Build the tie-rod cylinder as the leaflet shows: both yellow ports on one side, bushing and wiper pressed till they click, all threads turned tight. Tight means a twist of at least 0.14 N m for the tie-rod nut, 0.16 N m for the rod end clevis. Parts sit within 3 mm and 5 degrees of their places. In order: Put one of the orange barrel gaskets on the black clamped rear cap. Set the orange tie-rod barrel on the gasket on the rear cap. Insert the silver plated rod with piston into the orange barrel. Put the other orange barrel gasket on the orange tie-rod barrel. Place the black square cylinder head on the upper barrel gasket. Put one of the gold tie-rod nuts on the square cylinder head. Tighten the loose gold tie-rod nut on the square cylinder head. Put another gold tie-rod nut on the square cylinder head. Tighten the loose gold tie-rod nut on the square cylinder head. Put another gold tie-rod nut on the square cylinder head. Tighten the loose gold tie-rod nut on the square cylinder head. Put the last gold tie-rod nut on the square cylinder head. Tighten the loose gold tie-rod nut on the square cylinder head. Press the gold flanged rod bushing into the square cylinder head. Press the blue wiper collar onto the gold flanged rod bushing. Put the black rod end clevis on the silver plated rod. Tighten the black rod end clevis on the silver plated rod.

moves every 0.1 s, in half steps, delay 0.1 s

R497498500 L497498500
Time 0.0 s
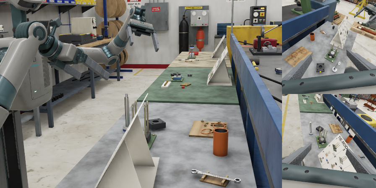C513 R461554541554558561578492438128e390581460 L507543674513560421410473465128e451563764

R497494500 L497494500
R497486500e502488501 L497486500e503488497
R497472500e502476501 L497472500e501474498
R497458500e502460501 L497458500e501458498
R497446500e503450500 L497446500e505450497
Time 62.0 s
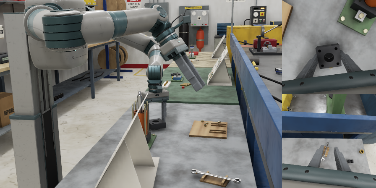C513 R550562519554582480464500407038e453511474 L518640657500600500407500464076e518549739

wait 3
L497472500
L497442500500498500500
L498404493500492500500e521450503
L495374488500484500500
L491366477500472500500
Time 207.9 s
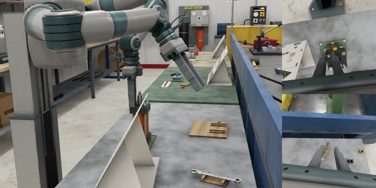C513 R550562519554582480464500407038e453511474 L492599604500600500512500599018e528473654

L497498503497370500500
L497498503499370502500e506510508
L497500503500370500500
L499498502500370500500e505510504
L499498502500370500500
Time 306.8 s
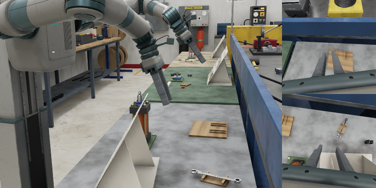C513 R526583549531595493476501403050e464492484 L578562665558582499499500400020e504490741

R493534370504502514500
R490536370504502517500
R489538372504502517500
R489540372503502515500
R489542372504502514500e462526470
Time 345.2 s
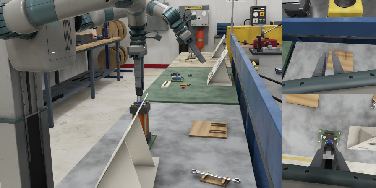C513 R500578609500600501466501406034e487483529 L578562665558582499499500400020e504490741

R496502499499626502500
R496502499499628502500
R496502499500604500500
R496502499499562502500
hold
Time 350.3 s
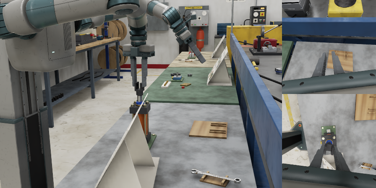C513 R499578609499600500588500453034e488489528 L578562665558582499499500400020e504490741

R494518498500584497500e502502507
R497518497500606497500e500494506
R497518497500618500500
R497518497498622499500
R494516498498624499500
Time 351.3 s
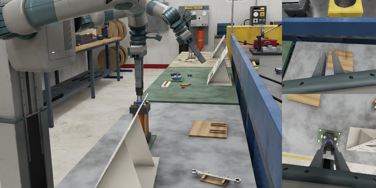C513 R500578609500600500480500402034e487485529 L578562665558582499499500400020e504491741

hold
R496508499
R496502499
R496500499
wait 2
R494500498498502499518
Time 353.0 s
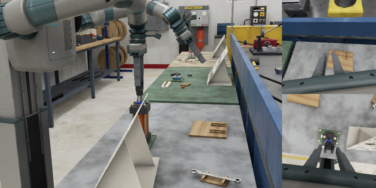C513 R499575609500600500478500402052e487482529 L578562665558582499499500400020e504490741

R514448444499498489500
R525454416499496480500
R533460397497494473500e454458415
R536466388496492470500e448464410
R538470385495492469500e443472406
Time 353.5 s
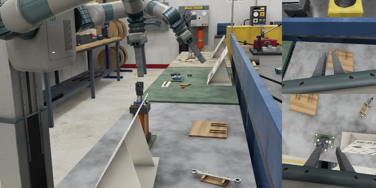C513 R504564596510599499480501402052e480473516 L578562665558582499499500400020e504490741

R537474384496492468500e439484402
R538478382495494466500e438492404
R538482382493494468500e436504405
R537488384493494468500e434510408
R535492385493494468500e433518413
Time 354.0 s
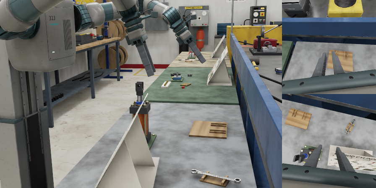C513 R513559570535594497487502401052e466469494 L578562665558582499499500400020e504490741

R532498393494494471500e434524420
R528504406494496476500
R520516425495496485500
R516524445498498490500
R507520467
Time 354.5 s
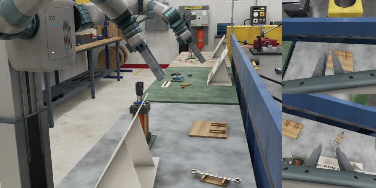C513 R521559547553585496491500400052e452474477 L578562665558582499499500400020e504490741

hold
hold
hold
hold
hold
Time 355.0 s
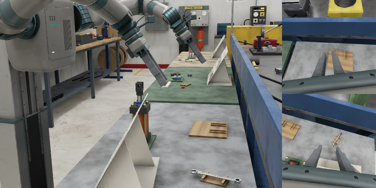C513 R522562543554584496492500400052e450478474 L578562665558582499499500400020e504490741

hold
hold
hold
hold
hold
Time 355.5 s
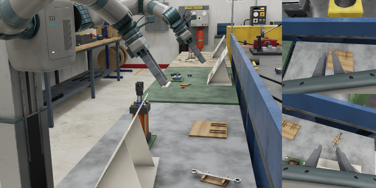C513 R522562543554584496492500400052e450478474 L578562665558582499499500400020e504490741

hold
hold
hold
hold
hold
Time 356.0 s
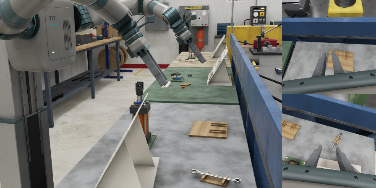C513 R522562543554584496492500400052e450478474 L578562665558582499499500400020e504490741

done
